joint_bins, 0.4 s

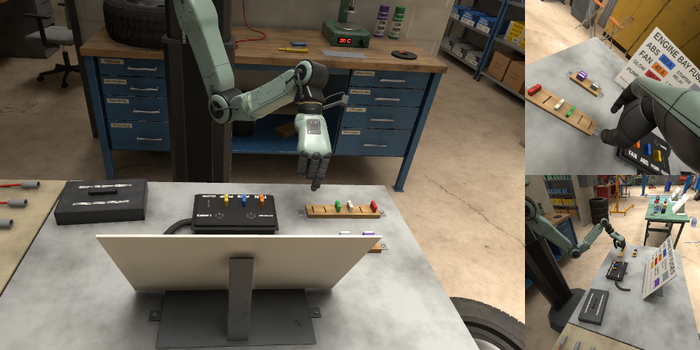R joints -52 22 107 -26 -100 35, 490 408 114, 0 -1 -100, 99 11 0, 25, tips 19 26 148, 19 87 150, 8 53 89, -13 48 79. Torso joints 662. Camera 1318 279 665, -83 0 -56, -5 100 7

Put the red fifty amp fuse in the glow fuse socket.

106 157 78 120 140 153 55 128 128 128 128 128 128 128 128 128 128 128 128 128
